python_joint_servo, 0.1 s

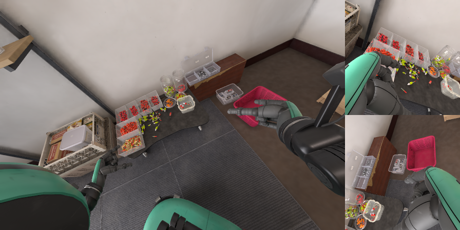R joints 39 24 -34 139 5 -83 117, 544 -18 396, 38 78 -50, 71 -59 -38, 72, tips 15 -12 123, 16 105 124, 6 44 75, -10 40 68, -21 38 62. L joints -55 13 25 128 43 17 70, 294 395 239, 81 -37 -46, -38 -92 7, 72, tips 15 12 123, 15 -105 124, 6 -44 74, -10 -40 67, -21 -39 59. Torso joints 7. Camera 296 39 710, 43 38 -82, 37 -90 -22
right.servo_j([0.673, 0.422, -0.594, 2.429, 0.093, -1.444, 2.042])
right.gripper.move(0.072)
right.move_thumb(0.015, -0.012, 0.123)
right.move_index(0.016, 0.105, 0.124)
right.move_middle(0.006, 0.044, 0.075)
right.move_ring(-0.010, 0.040, 0.068)
right.move_little(-0.021, 0.038, 0.062)
left.servo_j([-0.962, 0.228, 0.430, 2.230, 0.747, 0.305, 1.223])
left.gripper.move(0.072)
left.move_thumb(0.015, 0.012, 0.123)
left.move_index(0.015, -0.105, 0.124)
left.move_middle(0.006, -0.044, 0.074)
left.move_ring(-0.010, -0.040, 0.067)
left.move_little(-0.021, -0.039, 0.059)
torso.move(0.007)

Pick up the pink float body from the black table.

right.gripper.move(0.071)
right.move_index(0.016, 0.106, 0.124)
right.move_ring(-0.010, 0.040, 0.067)
right.move_little(-0.021, 0.038, 0.060)
left.servo_j([-0.910, 0.217, 0.426, 2.212, 0.714, 0.254, 1.159])
left.move_index(0.016, -0.106, 0.124)
left.move_middle(0.006, -0.044, 0.075)
